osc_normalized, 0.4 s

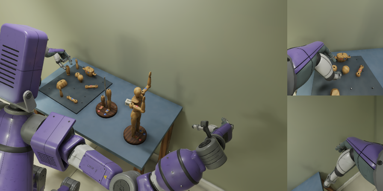R 311 -695 359, 67 47 -57, 57 -82 0, 96, tips 15 -12 123, 21 106 124, 4 106 125, -13 107 122. L 638 129 129, -8 -60 -80, -99 12 1, 22, tips 15 -22 124, 15 -73 125, 6 -44 74, -10 -40 66. Base. Camera -340 -616 1094, 68 19 -71, 33 -94 6

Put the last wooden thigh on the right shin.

[0.000, 0.000, 0.000, 0.000, 0.000, 0.000, -1.00, 0.000, 0.000, 0.000, 0.000, 0.000, 0.000, 0.000, 0.000, 0.000, 0.000, 0.000, 0.000, 0.220, 0.411, -0.085, 0.014, -0.010, 0.039, 0.55, 0.000, 0.000, 0.000, 0.000, 0.000, 0.000, 0.000, 0.000, 0.000, 0.000, 0.000, 0.000, 0.000, 0.000, 0.000]
